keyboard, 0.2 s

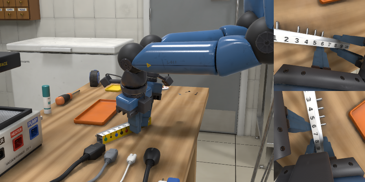R 4 353 964, -17 97 -19, -74 0 67, 25. L -9 350 904, 1 95 33, 65 -26 72, 0. Camera 372, 0 26 97, 100 1 0

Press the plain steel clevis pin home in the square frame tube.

R> r1 w1 z25 L> d1 r1 s2
